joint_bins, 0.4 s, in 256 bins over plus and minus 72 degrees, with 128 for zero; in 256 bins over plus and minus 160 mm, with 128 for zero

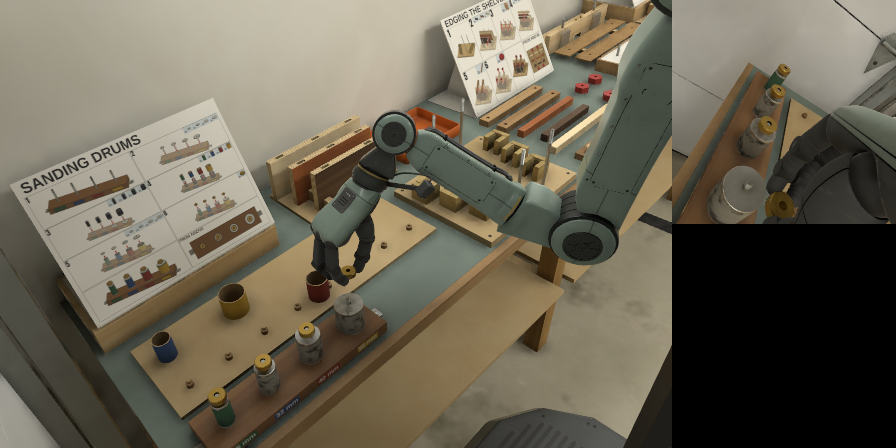R joints -25 2 118 29 -95 -44, 415 281 133, 0 0 -100, 21 98 0, 18, tips 19 37 148, 31 74 150, 8 75 150, -13 51 68. Torso joints 766. Base. Camera -127 736 815, 60 -49 -63, -68 -72 -9

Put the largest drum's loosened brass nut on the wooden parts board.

151 137 117 137 119 110 8 128 128 128 128 128 128 128 128 128 128 128 128 128 128 128 128
